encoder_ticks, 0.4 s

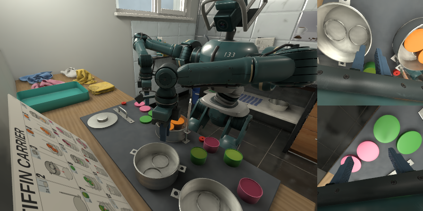R joints 115 57 -119 124 -82 77 -83, 369 -227 76, 0 0 -100, 56 83 0, 77. L joints 105 20 -107 78 -74 82 -10, 527 82 105, 0 0 -100, -90 -43 0, 22. Torso joints 345. Base. Camera 815 368 433, -59 -66 -47, -75 66 1
3361,2699,698,3464,1111,2921,1107,77,3239,2271,832,2931,1208,2978,1938,22,345,0,0,2048

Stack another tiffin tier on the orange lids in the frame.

3361,2699,698,3465,1111,2921,1107,77,3191,2271,810,2943,1169,2928,1952,22,345,0,0,2048
